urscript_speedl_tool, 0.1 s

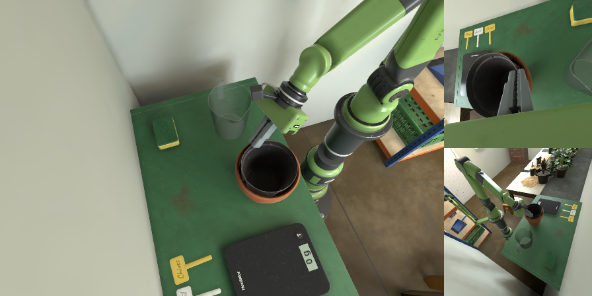R 57 557 277, -51 75 -41, -47 16 87, 3. Camera 715, -3 90 44, 100 3 0

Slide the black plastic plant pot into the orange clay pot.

speedl(in_tool([-0.030, 0.006, 0.026, 0.00, 0.00, 0.00]), a=5)
rq_move(255)
